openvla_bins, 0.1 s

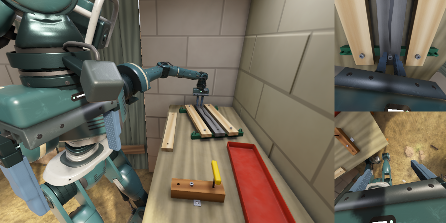R -116 76 222, 0 91 41, -42 37 -83, 110. L 241 -56 1194, -2 91 42, -100 -5 7, 19. Base. Camera 1322, 0 -91 -41

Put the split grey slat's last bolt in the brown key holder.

128 128 128 128 128 128 255 128 128 128 127 168 147 44 128 128 128
